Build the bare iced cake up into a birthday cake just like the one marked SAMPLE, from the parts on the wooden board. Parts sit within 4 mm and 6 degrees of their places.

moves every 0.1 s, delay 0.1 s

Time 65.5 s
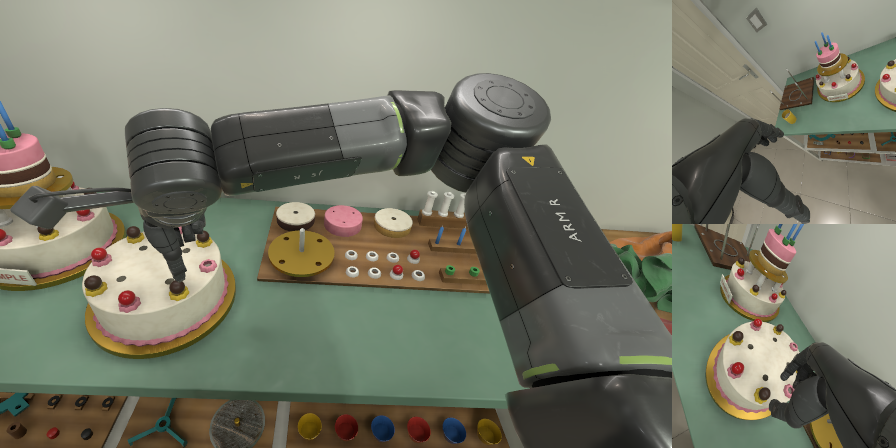C536 R456584338500600500447500585018t515523625i515570625m506543574r490540566l479539559e547530334 L367530257501600500557500418096t515512623i521394624m504394625r487393622l472396602e382527173 E465530

R566512530500511500500
R566512529500511500500
R566512530500511499500
R566512530500511499500
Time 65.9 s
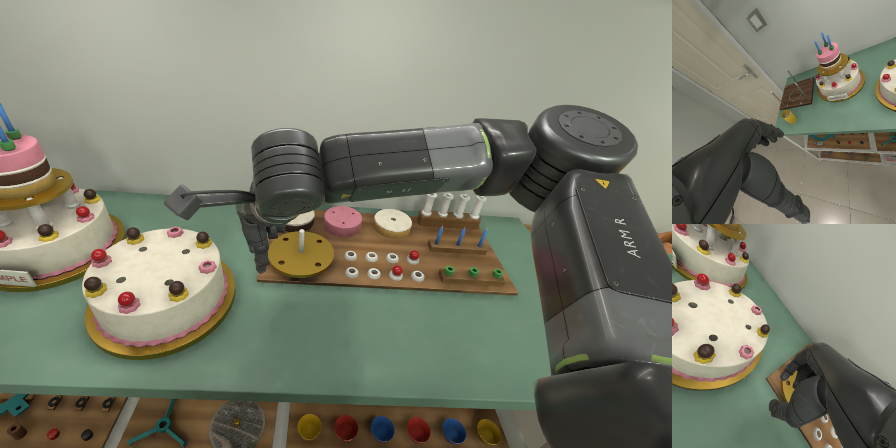C536 R482590350500600500460500592018t515523625i515570625m506543574r490540566l479539559e571537333 L366530257501600500557500418096t515512623i521394624m504394625r487393622l472396602e382527173 E465530

R567512530500512499500
R567512529500512500500e554519476
R566512529500511500500
R566511530500511500500
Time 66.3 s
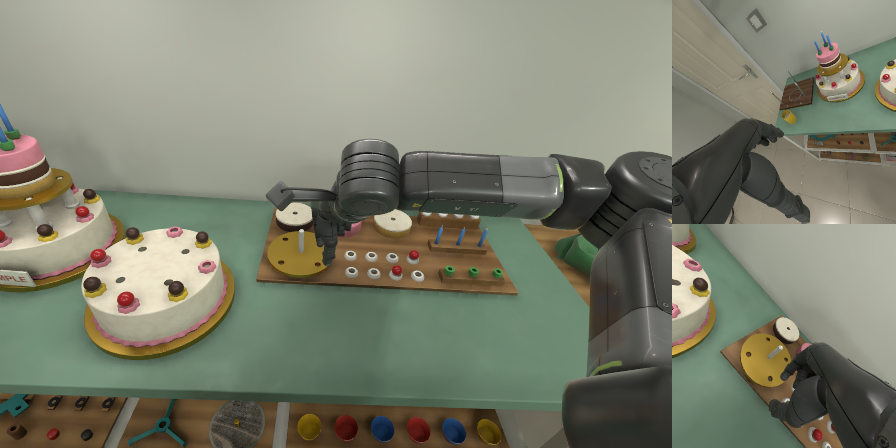C536 R508595362500600500475500597018t515523625i515570625m506543574r490540566l479539559e593545324 L366530257501600500557500418096t515512623i521394624m504394625r487393622l472396602e381527173 E465530

R566512529500510499500
R566512529500509499500
R565512529500508500500
R563511529500508500500
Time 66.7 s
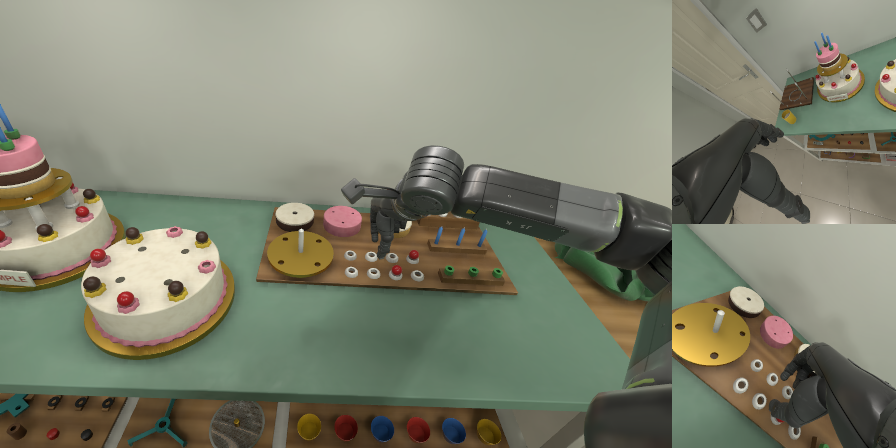C536 R534600374500600500488500599018t515523625i515570625m506543574r490540566l479539559e607554312 L366530257501600500557500418096t515512623i521394624m504394625r487393622l472396602e381527173 E465530

R553511523501506500500
R536511515
R519509508
R507505503500501499500
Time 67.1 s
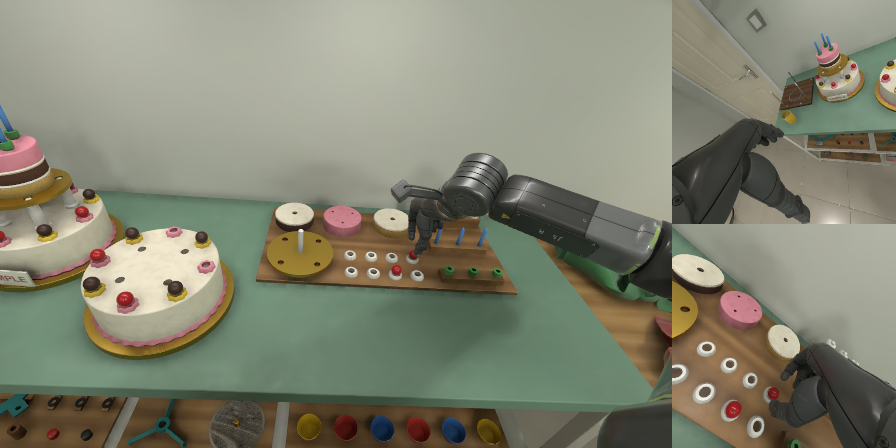C536 R550605381499600500493500600018t515523625i515570625m506543574r490540566l479539559e613557305 L366530257500600500557500418096t515512623i521394624m504394625r487393622l472396602e381527173 E465530

hold
hold
hold
hold
hold
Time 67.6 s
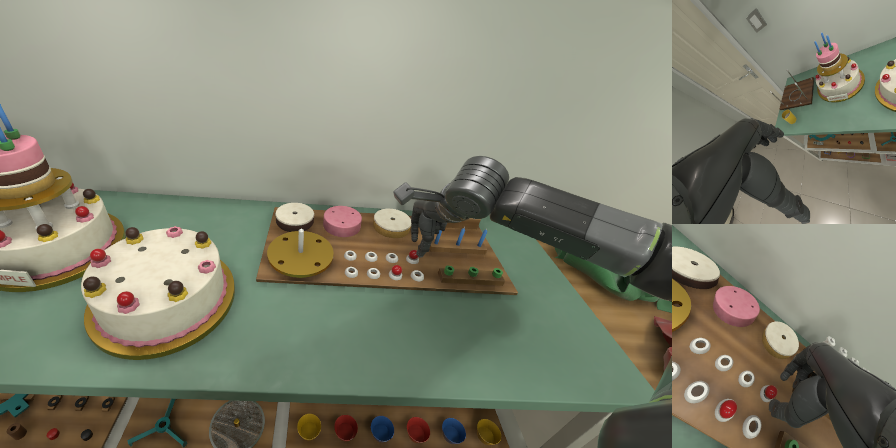C536 R550605381500600500494500600018t515523625i515570625m506543574r490540566l479539559e613557306 L366530257500600500557500418096t515512623i521394624m504394625r487393622l472396602e381527173 E465530

hold
R498498500
hold
hold
hold
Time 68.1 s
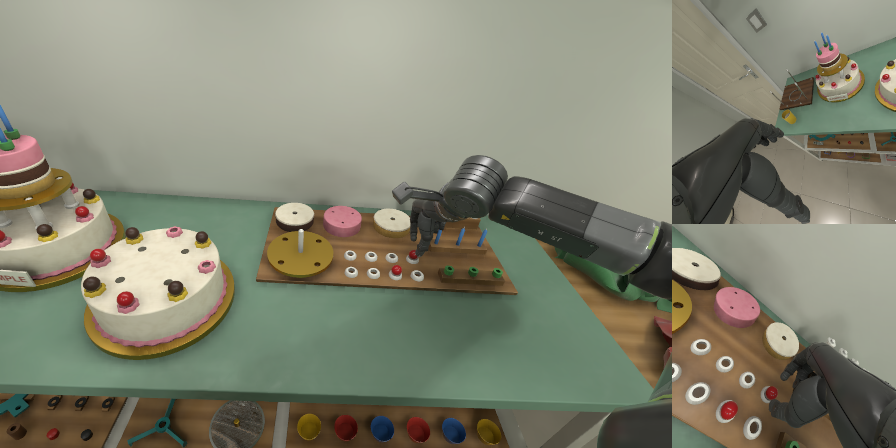C536 R550605381500600500494500600018t515523625i515570625m506543574r490540566l479539559e613557306 L366530257500600500557500418096t515512623i521394624m504394625r487393622l472396602e381527173 E465530

R500507498
R500514498t500503500i500498500
R500516498t500505499i501497499
R500513498t500503500i500498500
R500508499t500505500i500497500
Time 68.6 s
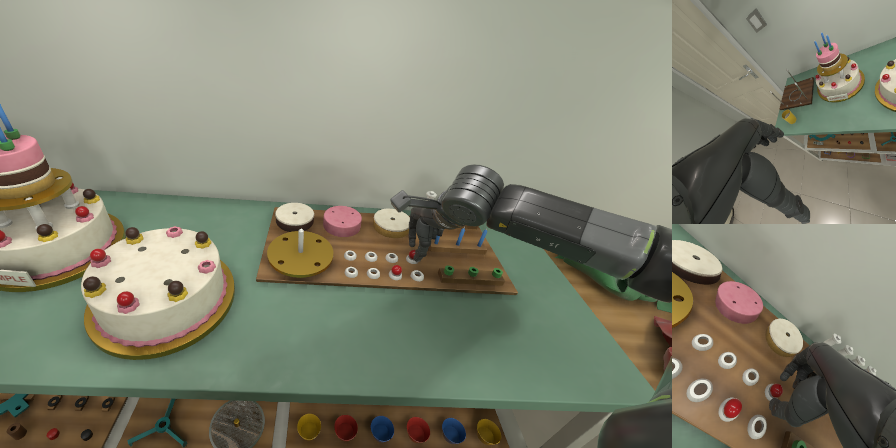C536 R550610381500600500494500600014t515527624i516568625m506543574r490540566l479539559e613558306 L366530257500600500557500418096t515512623i521394624m504394625r487393622l472396602e381527173 E465530

R500504499
Rt500505500i500496500
Rt500504500i500496500
Rt500505500i500496500
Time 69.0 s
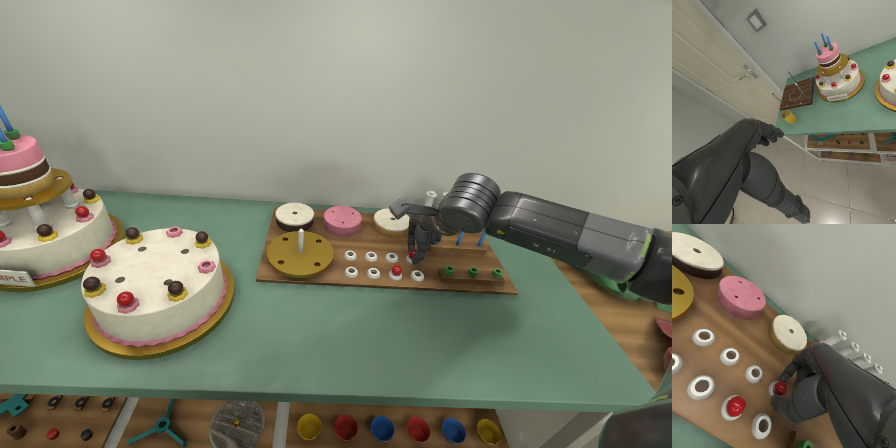C536 R550612381500600500494500600008t516531625i516565625m506543574r490540566l479539559e613558306 L366530257500600500557500418096t515512623i521394624m504394625r487393622l472396602e381527173 E465530

Rt500503499i500498499
Rt500507498i500494498m500501498r500501498l500500498
Rm501500497r500500497
Rt500507498i501493498m501500497l501500497
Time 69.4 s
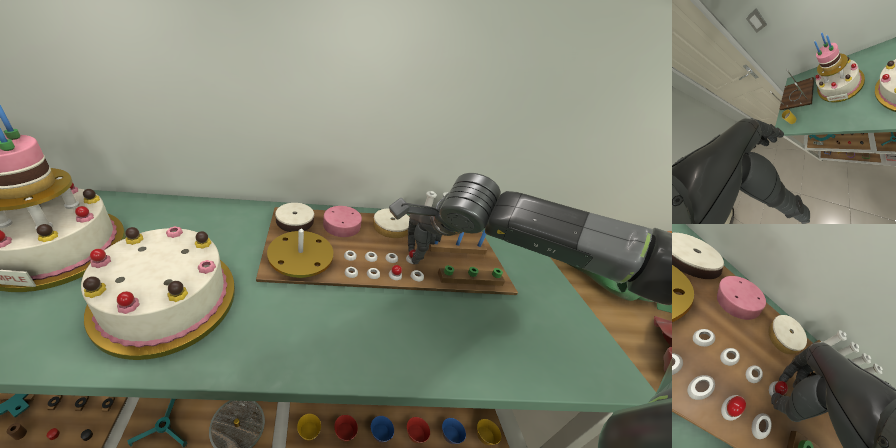C536 R550612381500600500494500600006t515533624i515564625m506544572r490541564l478540558e613558306 L366530257500600500557500418096t515512623i521394624m504394625r487393622l472396602e381527173 E465530

R500492500m500500497r500500497
R500480500m500500497r500500497l501501498
R494466499500498500500m500500497r500500497l500500498
R484454497500497500500
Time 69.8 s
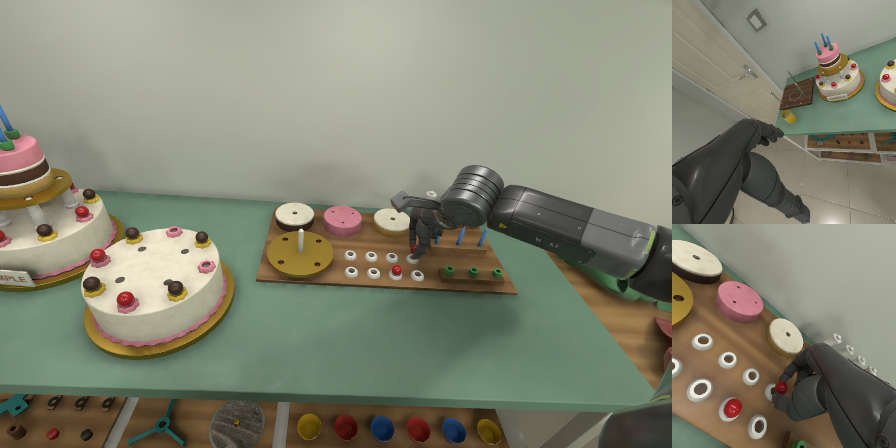C536 R549605381500600500493500600006t515533624i516564625m507544568r491540560l479540555e613557306 L366530257500600500557500418096t515512623i521394624m504394625r487393622l472396602e381527173 E465530

R467456496500495500500m500500497r499501498l500500498
R448472494500495500500e475481528
R434486493500494500500e466476534 Le501498498
R429492492500494500500m500501499r500501499l500501499e459474534
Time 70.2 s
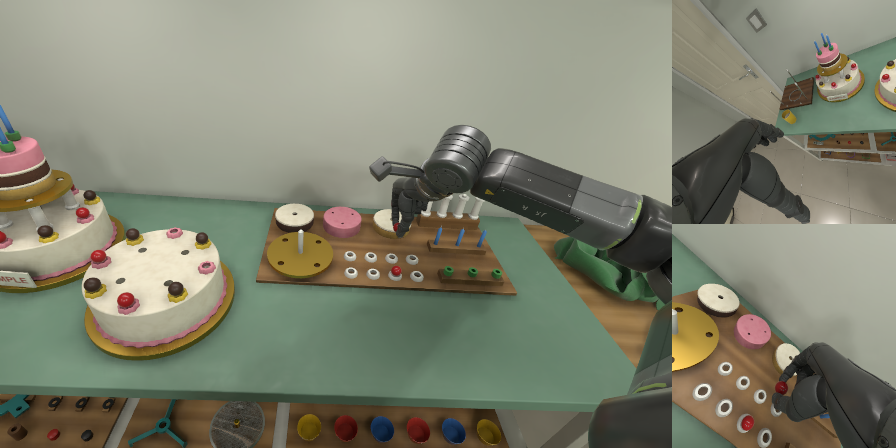C536 R530594379500600500486500599006t515533624i516564625m507544565r490541559l479540553e603551316 L366531257500600500557500418096t515512623i521394624m504394625r487393622l472396602e381528173 E465530

R430493492500493500500
R430492492500493500500
R430492492500492500500
R431492492500492501500
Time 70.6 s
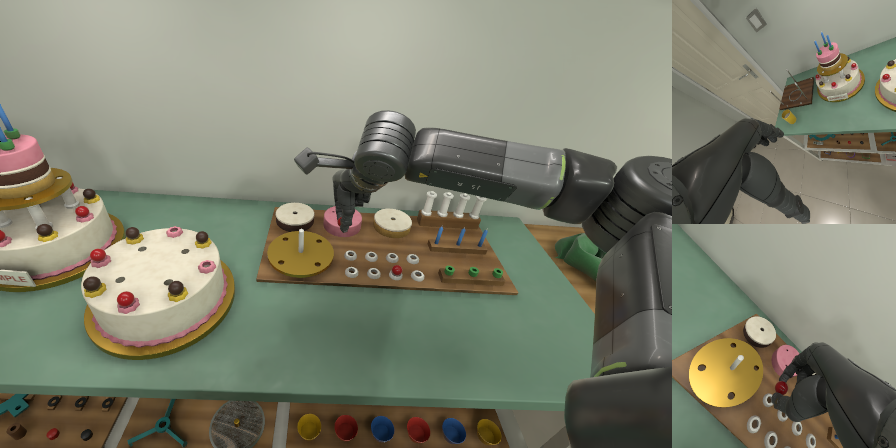C536 R503590376501600500476500597006t515533624i516564625m507545565r490542558l478541552e585542328 L366530257500600500557500418096t515512623i521394624m504394625r487393622l472396602e382527173 E465530

R431492492500492501500e445483519
R431492492500493501500e442483515
R430492491501493500500
R431492491501493500500
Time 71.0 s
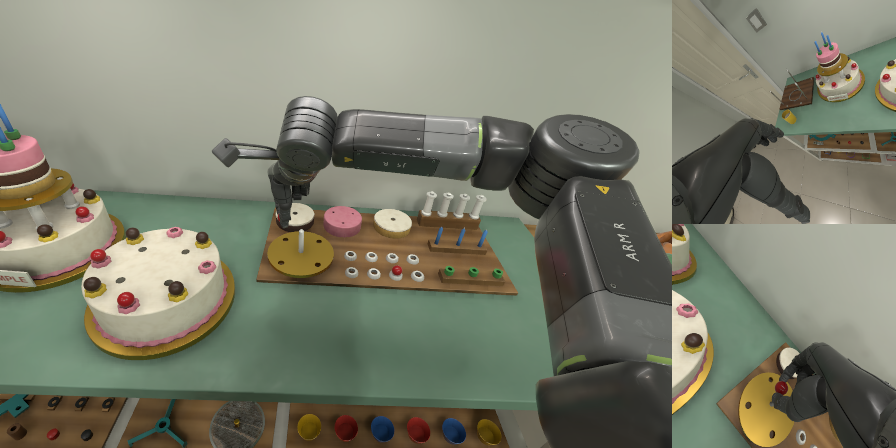C536 R475588373501600500467500594006t515533624i516564625m507545565r490542558l478541552e562536335 L366530257500600500557500418096t515512623i521394624m504394625r487393622l472396602e382527173 E465530

R431492492500494501500
R431492492500494501500
R433494492500495501500
R436496492501496501500
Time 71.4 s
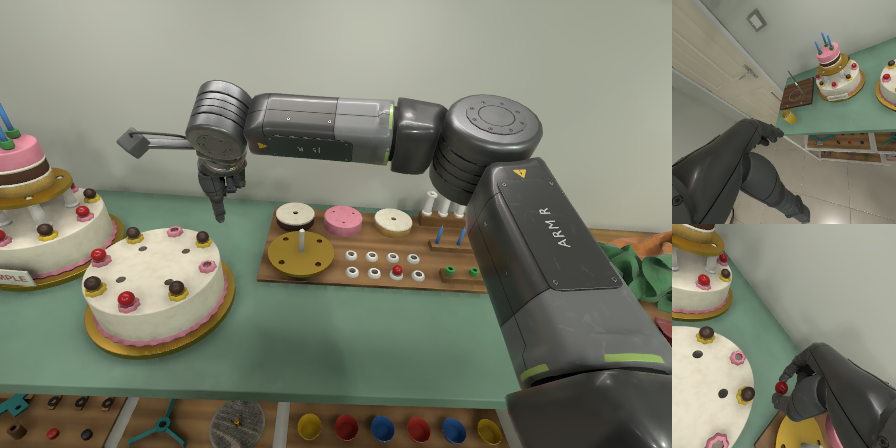C536 R447585370501600499459501591006t515533624i516564625m507545565r490542558l478541552e536534335 L366530257500600500557500418096t515512623i521394624m504394625r487393622l472396602e382527173 E465530

R450504494501497501500
R471513497
R491515500
R500508501
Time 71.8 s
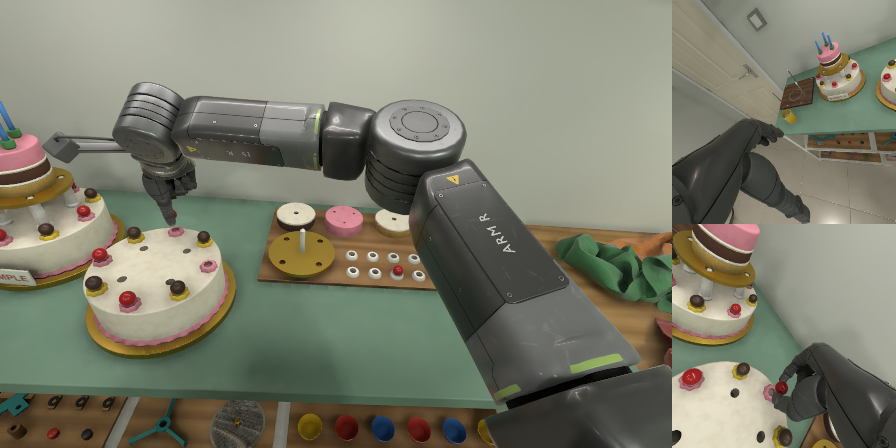C536 R433589368500600500456500590006t515533624i516564625m507545565r490542558l478541552e523537333 L367530257501600500557500418096t515512623i521394624m504394625r487393622l472396602e382527173 E465530

hold
R501499500
R501499499
hold
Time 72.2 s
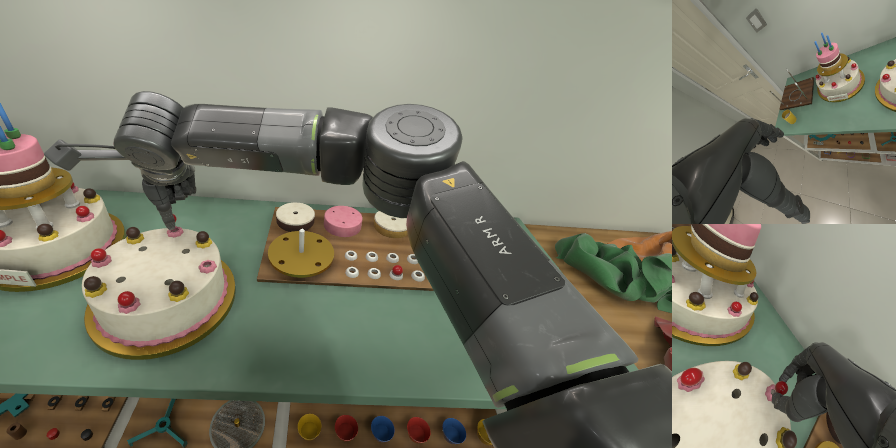C536 R433590368500600500456500590006t515533624i516564625m507545565r490542558l478541552e523538333 L367530257501600500557500418096t515512623i521394624m504394625r487393622l472396602e382527173 E465530

hold
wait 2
R502499500
R503499500
hold
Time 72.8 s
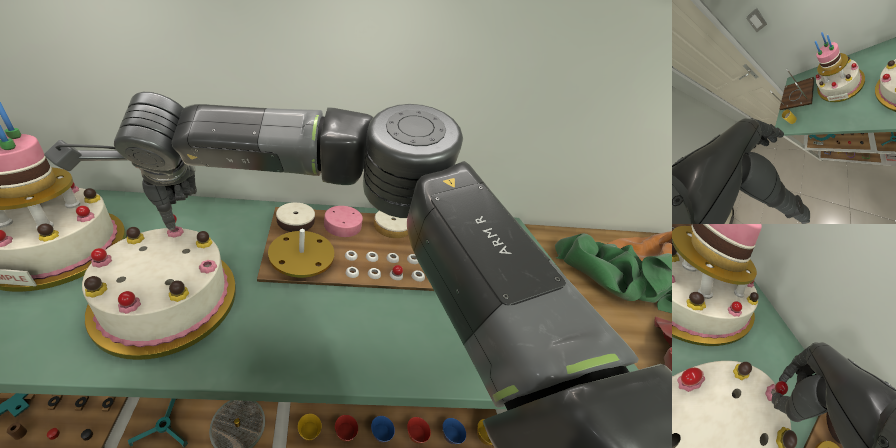C536 R433590368500600500457500590006t515533624i516564625m507545565r490542558l478541552e523538333 L367530257501600500557500418096t515512623i521394624m504394625r487393622l472396602e382527173 E465530

hold
R502498500t502507498r500501499
hold
R502499500
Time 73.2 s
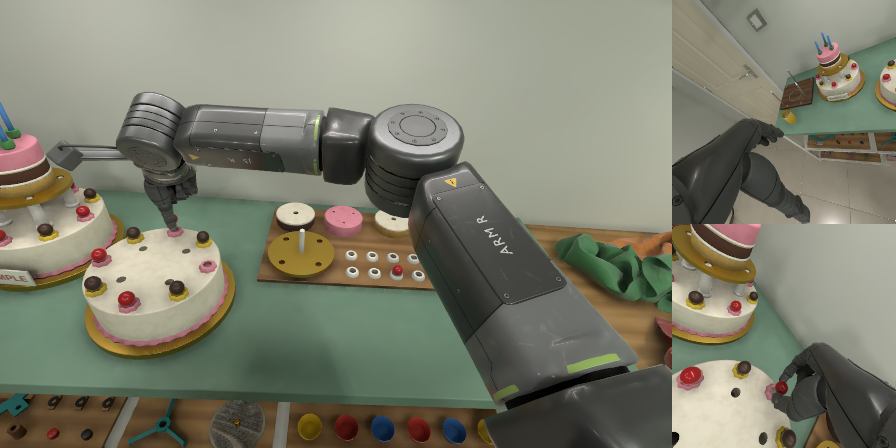C536 R433590368500600500457500590006t516533624i516564625m507545565r490542557l478541552e523538333 L367530257501600500557500418096t515512623i521394624m504394625r487393622l472396602e382527173 E465530

R502504500
R502510501t500505499i500495499
R502510501t500502500i500498500
R501505500t500499500i500501500
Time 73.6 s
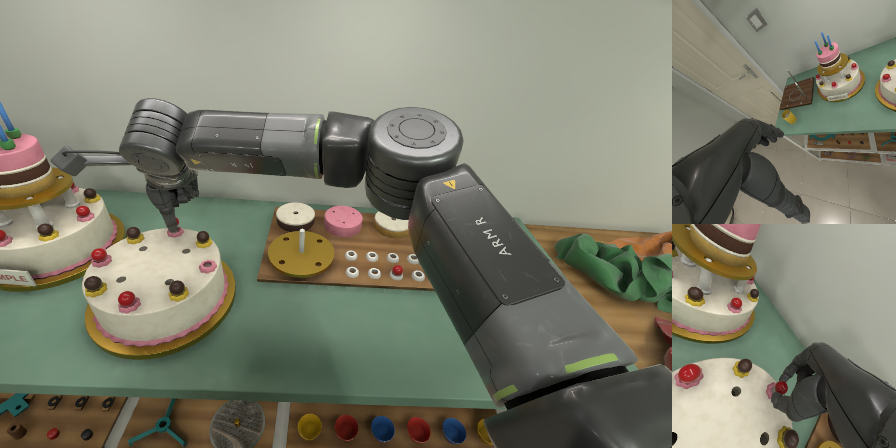C536 R434593369500600500456500590007t516533625i515565625m507545565r490542557l478541552e523539333 L367530257501600500557500418096t515512623i521394624m504394625r487393622l472396602e382527173 E465530

Rt500499500
Rt500498500i500502500
Rt500498500i500502500
Rt500496500i500504500
